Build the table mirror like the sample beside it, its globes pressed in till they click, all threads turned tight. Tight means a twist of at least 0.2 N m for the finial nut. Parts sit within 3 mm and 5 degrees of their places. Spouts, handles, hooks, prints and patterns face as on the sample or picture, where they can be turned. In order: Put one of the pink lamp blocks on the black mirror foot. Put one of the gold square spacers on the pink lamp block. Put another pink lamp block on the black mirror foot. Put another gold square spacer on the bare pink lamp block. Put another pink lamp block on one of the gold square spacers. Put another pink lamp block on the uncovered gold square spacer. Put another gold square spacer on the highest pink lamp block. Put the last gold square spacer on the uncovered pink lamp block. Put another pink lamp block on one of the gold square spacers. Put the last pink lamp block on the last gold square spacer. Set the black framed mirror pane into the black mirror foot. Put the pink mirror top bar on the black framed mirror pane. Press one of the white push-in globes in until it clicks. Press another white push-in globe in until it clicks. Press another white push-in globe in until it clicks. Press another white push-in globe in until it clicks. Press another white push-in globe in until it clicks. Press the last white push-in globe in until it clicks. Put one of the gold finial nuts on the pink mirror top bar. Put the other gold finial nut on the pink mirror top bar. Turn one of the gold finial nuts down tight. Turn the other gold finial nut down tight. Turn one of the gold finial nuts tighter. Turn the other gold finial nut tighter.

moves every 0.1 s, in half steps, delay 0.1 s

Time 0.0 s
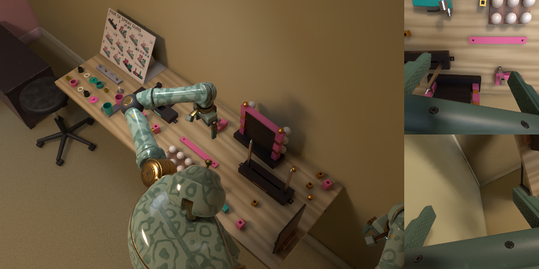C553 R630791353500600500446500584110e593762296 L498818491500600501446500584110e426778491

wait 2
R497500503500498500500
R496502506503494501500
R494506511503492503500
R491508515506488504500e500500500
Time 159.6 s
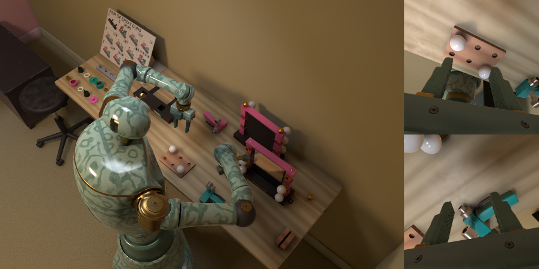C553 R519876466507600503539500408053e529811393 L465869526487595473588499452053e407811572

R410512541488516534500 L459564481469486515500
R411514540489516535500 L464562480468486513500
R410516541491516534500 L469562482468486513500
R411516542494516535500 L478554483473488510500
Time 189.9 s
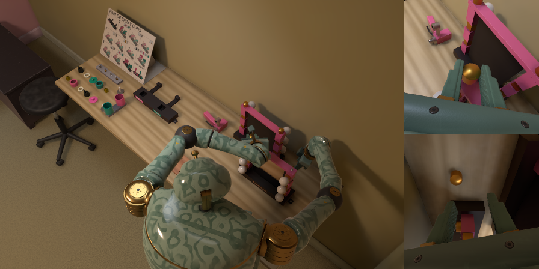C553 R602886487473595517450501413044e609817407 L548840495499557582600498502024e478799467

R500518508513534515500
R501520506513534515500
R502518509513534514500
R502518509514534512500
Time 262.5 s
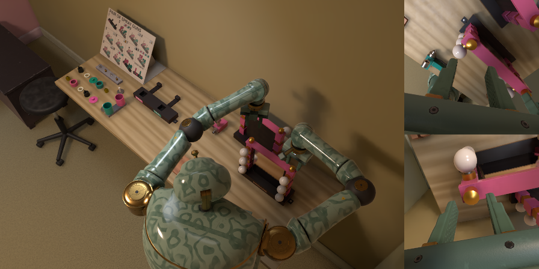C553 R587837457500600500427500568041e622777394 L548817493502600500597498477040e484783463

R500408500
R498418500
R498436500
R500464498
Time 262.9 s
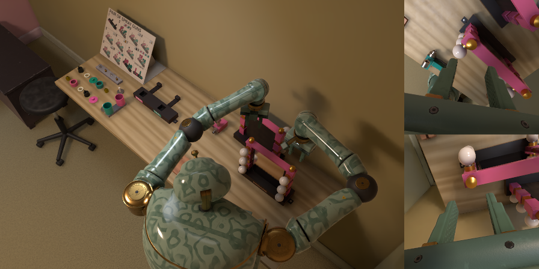C553 R587820457500600500427500568041e620768393 L548817493502600500597498477040e484783463

hold
hold
R498500500
hold
hold
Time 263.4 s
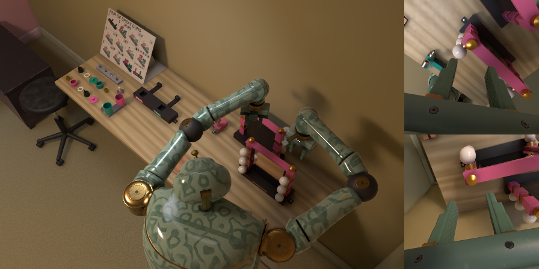C553 R587817457500600500427500568041e619766392 L548818493502600500597498477040e484783463

hold
hold
hold
hold
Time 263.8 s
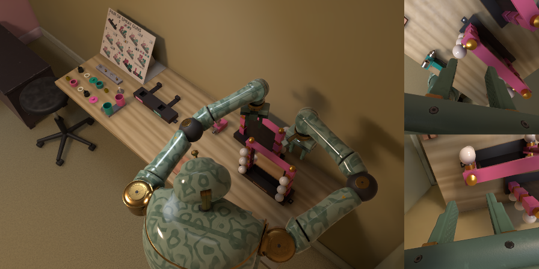C553 R587817457500600500427500568041e619766393 L548817493502600500597498477040e484783463

hold
hold
hold
hold
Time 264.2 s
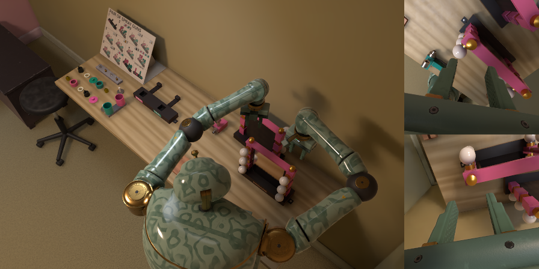C553 R587817457500600500427500568041e619766393 L548817493502600500597498477040e484783463

done
